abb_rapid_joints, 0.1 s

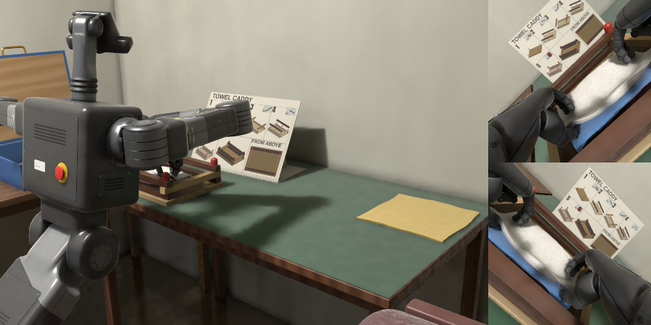R joints 100 0 -99 116 -134 97 -70, 398 105 828, 12 1 -99, 99 10 12, 33, tips 14 23 125, 24 71 125, 7 71 126, -10 41 66, -21 39 59. L joints 91 87 -91 136 51 -50 48, 422 290 824, 10 -3 -99, -96 24 -10, 32, tips 15 -23 124, 24 -71 125, 7 -70 125, -10 -40 66, -22 -39 60. Torso joints 182. Base. Camera -670 -1135 1349, 73 62 -29, 64 -77 -3
T_ROB_R: MoveAbsJ [100.3,0.0,-98.8,115.8,-134.2,97.5,-69.7], vmax, fine, tool0;
T_ROB_R: g_MoveTo 33.2;
T_ROB_R: Set_thumb [14.5,22.6,124.6];
T_ROB_R: Set_index [23.7,70.7,125.3];
T_ROB_R: Set_middle [6.6,70.8,125.6];
T_ROB_R: Set_ring [-10.2,40.5,66.0];
T_ROB_R: Set_little [-21.5,39.0,59.4];
T_ROB_L: MoveAbsJ [90.7,86.9,-91.5,136.0,51.4,-50.4,48.5], vmax, fine, tool0;
T_ROB_L: g_MoveTo 32.1;
T_ROB_L: Set_thumb [14.5,-23.4,124.2];
T_ROB_L: Set_index [23.9,-70.6,125.2];
T_ROB_L: Set_middle [6.5,-70.3,124.8];
T_ROB_L: Set_ring [-9.8,-40.5,65.6];
T_ROB_L: Set_little [-21.6,-39.4,59.8];
Set_torso [181.7];
Set_base [0.0,0.0,0.0];

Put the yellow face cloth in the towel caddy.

T_ROB_R: MoveAbsJ [101.2,0.3,-97.3,115.8,-132.4,97.6,-70.7], vmax, fine, tool0;
T_ROB_R: g_MoveTo 36.8;
T_ROB_R: Set_thumb [15.5,20.6,124.6];
T_ROB_R: Set_index [23.6,72.7,125.3];
T_ROB_R: Set_middle [6.6,72.8,125.6];
T_ROB_R: Set_ring [-10.2,40.6,66.2];
T_ROB_R: Set_little [-20.8,38.8,59.5];
T_ROB_L: MoveAbsJ [91.9,87.3,-90.2,136.4,54.2,-51.9,47.0], vmax, fine, tool0;
T_ROB_L: g_MoveTo 37.0;
T_ROB_L: Set_thumb [14.6,-20.4,124.2];
T_ROB_L: Set_index [23.9,-72.6,125.2];
T_ROB_L: Set_middle [6.5,-73.2,124.8];
T_ROB_L: Set_ring [-9.8,-40.6,65.1];
T_ROB_L: Set_little [-21.5,-39.4,59.9];
Set_base [0.0,0.1,0.0];
